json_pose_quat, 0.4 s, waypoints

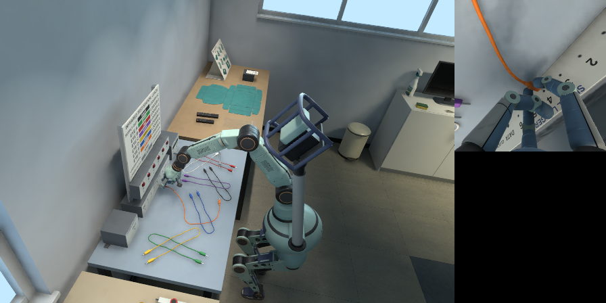R 626 26 41, 43 7 -90, 89 15 43, 18, tips 0 27 107, 14 5 145, -9 1 143. Base. Camera 212 1174 1236, 6 -79 -61, -98 -16 10
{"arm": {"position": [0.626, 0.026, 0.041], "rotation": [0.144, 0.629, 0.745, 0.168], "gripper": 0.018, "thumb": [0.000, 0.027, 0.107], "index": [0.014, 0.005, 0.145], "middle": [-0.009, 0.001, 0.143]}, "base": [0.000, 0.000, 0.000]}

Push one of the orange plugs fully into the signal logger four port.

{"arm": {"position": [0.633, 0.025, 0.042], "rotation": [0.144, 0.630, 0.744, 0.169], "gripper": 0.003, "thumb": [0.000, 0.027, 0.105], "index": [0.002, 0.002, 0.139], "middle": [0.001, 0.001, 0.139]}}
